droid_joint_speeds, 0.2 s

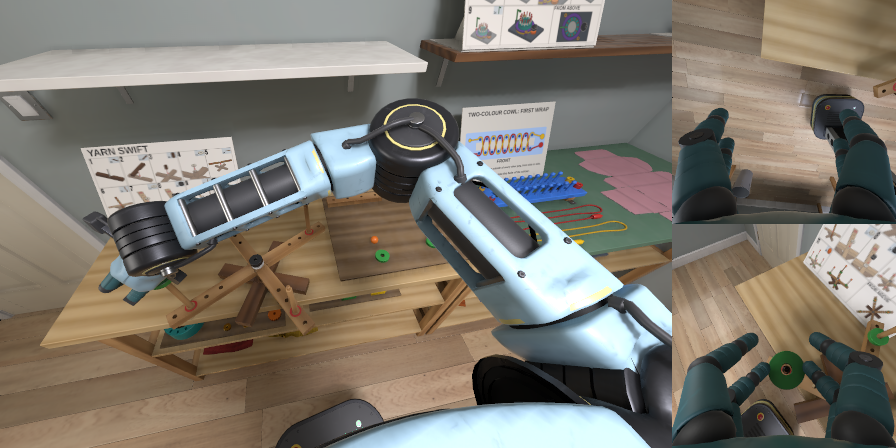R joints 107 -4 -102 91 -110 50 -29, 451 226 231, 45 51 -74, 75 -66 0, 52, tips 19 -34 131, 19 34 131, -19 29 132, -19 -24 130. L joints 110 80 -91 83 -89 109 -87, 430 517 282, 0 0 -100, 0 -100 0, 112, tips 19 66 131, 19 -66 131, -19 -66 131, -19 66 131. Torso joints 691. Base. Head -19 46. Camera 129 -23 591, 65 -23 -73, -33 -94 0

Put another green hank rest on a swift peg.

[-0.07, -0.01, -0.07, 0.00, -0.10, -0.05, 0.06, 0.54, 0.000, 0.000, 0.000, 0.000, 0.000, 0.000, 0.000, 0.000, 0.000, 0.000, 0.000, 0.000, 0.00, 0.00, 0.00, 0.00, 0.00, 0.00, 0.00, 0.00, 0.000, 0.000, 0.000, 0.000, 0.000, 0.000, 0.000, 0.000, 0.000, 0.000, 0.000, 0.000, 0.000, 0.000, 0.000, 0.00, 0.00, 0.00]
